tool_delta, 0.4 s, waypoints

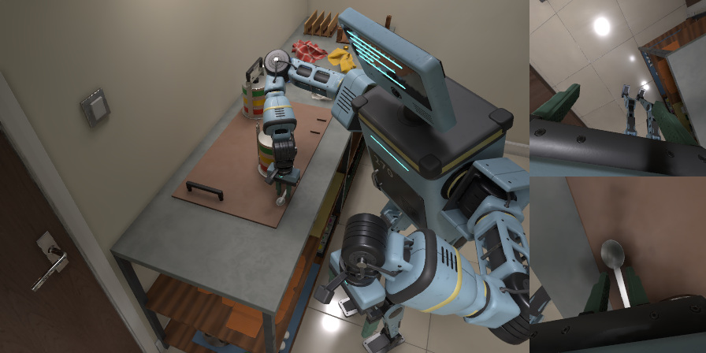R 31 1046 1000, 0 100 -1, -91 0 41, 26. L 142 719 375, 0 100 0, -40 0 92, 110. Base. Camera 1077, -3 69 72, 100 4 0

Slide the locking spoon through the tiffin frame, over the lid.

R500500511500500500500 L500500500500500500500 B500500500
